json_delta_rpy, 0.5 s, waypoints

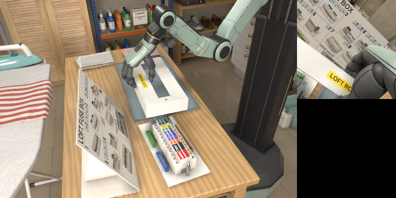R 722 -91 202, -10 -1 -99, 93 -34 -9, 51, tips 20 20 149, 27 90 150, 5 91 150, -17 90 145. Base. Camera 1196 627 735, -46 -66 -59, -80 60 -5

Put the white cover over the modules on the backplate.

{"arm": {"position": {"x": 66.6, "y": 175.0, "z": -15.5}, "rotation": {"roll": -1.6, "pitch": 0.9, "yaw": 2.7}, "grip": 0.31, "thumb": {"thumb_x": -0.3, "thumb_y": 23.6, "thumb_z": -4.3}, "index": {"index_x": 0.0, "index_y": -13.5, "index_z": -2.1}, "middle": {"middle_x": 0.2, "middle_y": -7.3, "middle_z": -1.8}, "ring": {"ring_x": 0.2, "ring_y": -2.6, "ring_z": -0.2}}}
